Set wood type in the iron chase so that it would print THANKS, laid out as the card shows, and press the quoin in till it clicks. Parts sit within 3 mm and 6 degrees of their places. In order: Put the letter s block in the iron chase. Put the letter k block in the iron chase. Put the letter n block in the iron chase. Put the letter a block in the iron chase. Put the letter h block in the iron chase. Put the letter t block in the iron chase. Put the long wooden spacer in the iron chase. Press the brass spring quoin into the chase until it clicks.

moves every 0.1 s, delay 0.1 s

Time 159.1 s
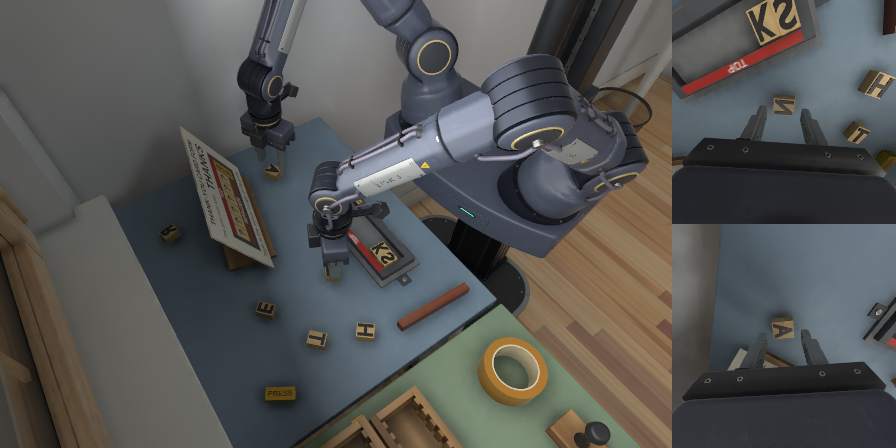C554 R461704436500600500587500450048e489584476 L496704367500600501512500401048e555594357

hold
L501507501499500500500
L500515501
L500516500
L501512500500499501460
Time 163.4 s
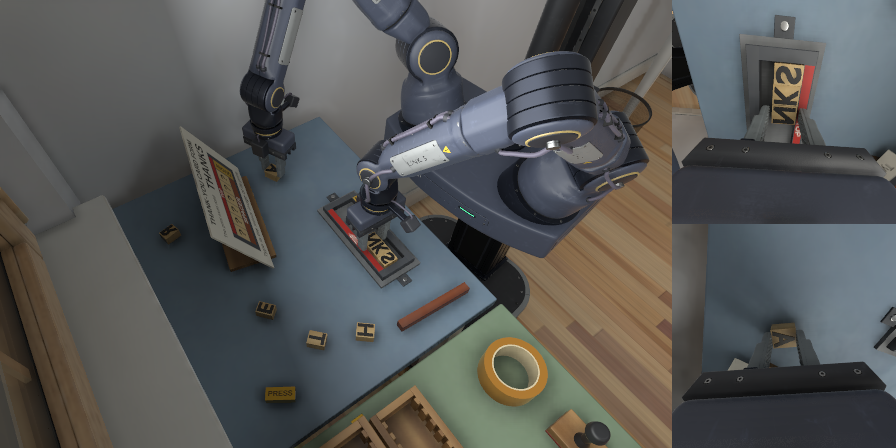C554 R461711436500600500587500450033e485588473 L517709384500600500418500443047e559591355

hold
R501494500 L501495500
R501486500 L501488500
R504476498500503500500 L501480497500501500500
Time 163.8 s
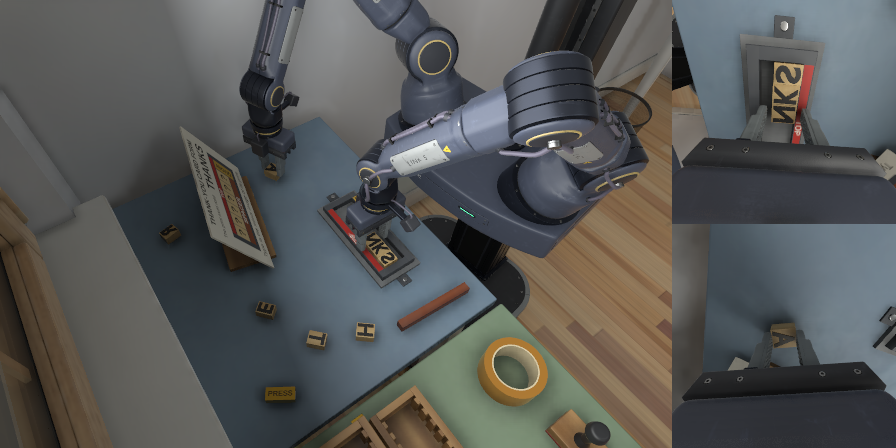C554 R460710436500600500587500450033e485587474 L517708384500600500418500443048e560591355

R509467494500508500500 L501474492500503500500
R517470487500517500500 L500475482500507500500
R526482479500527500500 L499483470500512500500
R532493474500533499500 L497492459500516500500
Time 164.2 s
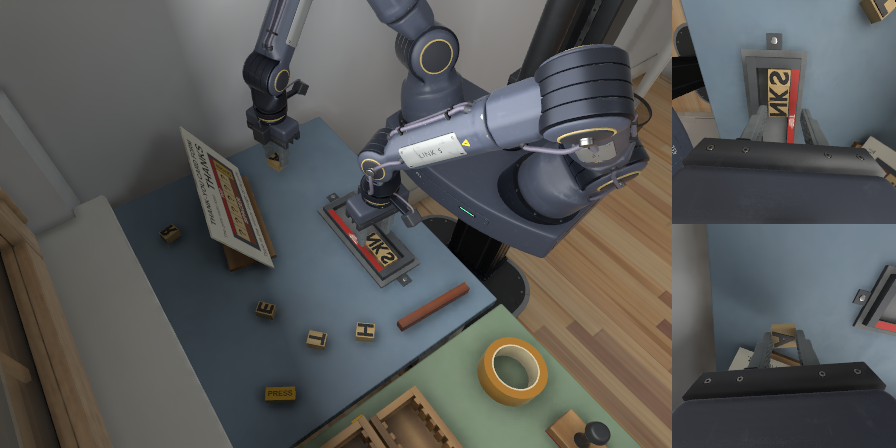C554 R465698432499600500576501435033e493581475 L517698379500600500413500450048e566587352

R534498471500536499500 L496498453500519500500
R535499471500538500500 L496500451500520500500
R536499472500538500500 L497500450500521500500
R536499472500538500500e505497476 L497499451500521500500
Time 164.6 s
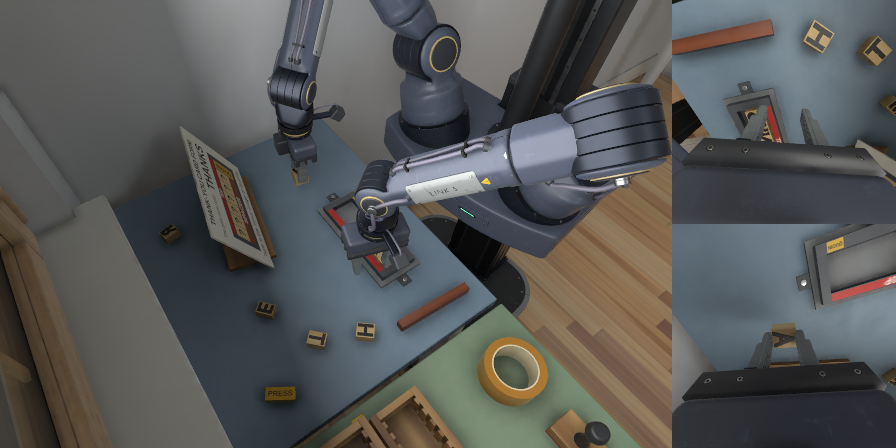C554 R479697420500600501533501405033e497577466 L514698359500600500403500475048e573591341

R536499472499538500500 L497499451500520500500
R535500472499538500500 L497503457499518500500
R534500472499537499500 L498510466499514500500
R535500472500538499500 L499514476500510501500
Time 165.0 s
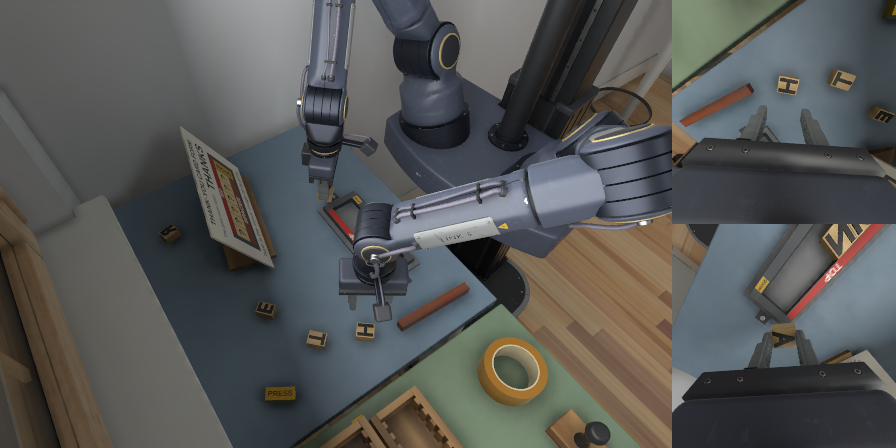C554 R494697407500600500478500402033e500576455 L513699340500600500400500503048e578596332

R535499472500539500500 L500515488500505501500
R534500474500536500500 L500511496
R530501476499533500500 L500505500
R522505482499525500500
